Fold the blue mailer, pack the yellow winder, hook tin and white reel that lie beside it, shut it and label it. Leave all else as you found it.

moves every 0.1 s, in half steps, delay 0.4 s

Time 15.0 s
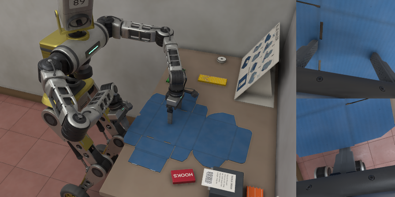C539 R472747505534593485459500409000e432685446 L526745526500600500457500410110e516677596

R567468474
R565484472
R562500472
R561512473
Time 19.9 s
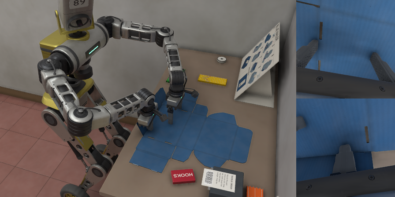C539 R497743502509598519460521411000e436680448 L527745525501600500457500410109e516677596

R551500414490498503500
R539502406490500503500
R530502401490500503500
R528504402488500505500
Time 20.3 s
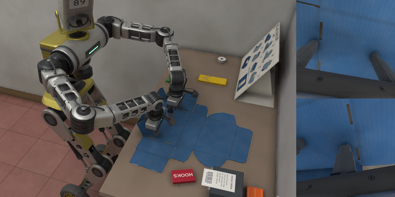C539 R506743490506599514459515410000e439679450 L527745525501600500457500410109e516677596

R534510410488500505500
R541516420491500505500
R529520453494500502500
R512520490
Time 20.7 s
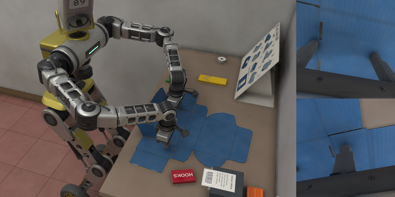C539 R515742470503600507460508409000e443678452 L527745525501600500457500410109e516677596

R508514509
R510506515
R509504514
R504500505
